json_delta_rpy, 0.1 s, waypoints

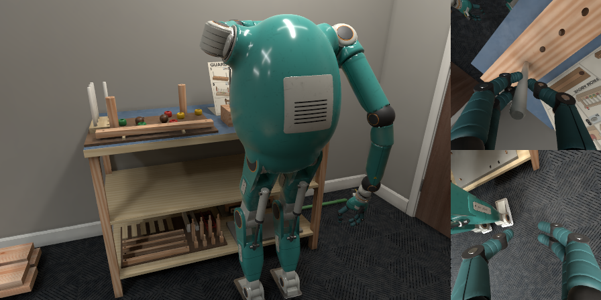R -99 -324 413, 30 13 -94, -24 -95 -21, 39, tips 0 -29 145, 12 28 147, -12 28 147. L 336 -229 1003, -2 -3 -100, 72 69 -4, 3, tips 0 10 145, 12 -13 146, -12 -7 146. Base. Camera -1063 551 1237, 89 -28 -37, -30 -95 -1

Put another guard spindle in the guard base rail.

{"right": {"position": {"x": 0.3, "y": 0.8, "z": 0.2}, "rotation": {"roll": 0.0, "pitch": -0.2, "yaw": -0.1}, "thumb": {"thumb_x": 0.0, "thumb_y": 0.3, "thumb_z": -0.3}, "index": {"index_x": 0.0, "index_y": 0.3, "index_z": -0.5}, "middle": {"middle_x": 0.0, "middle_y": 0.3, "middle_z": -0.5}}, "left": {"position": {"x": 0.9, "y": 1.3, "z": -9.2}, "rotation": {"roll": -0.1, "pitch": 0.1, "yaw": 0.0}, "grip": 0.00, "thumb": {"thumb_x": 0.0, "thumb_y": -8.6, "thumb_z": -4.1}, "index": {"index_x": 0.0, "index_y": 10.6, "index_z": -4.5}, "middle": {"middle_x": 0.0, "middle_y": 4.1, "middle_z": -1.5}}, "base": {"forward": -0.1, "left": 0.3, "turn_left": 0.0}}
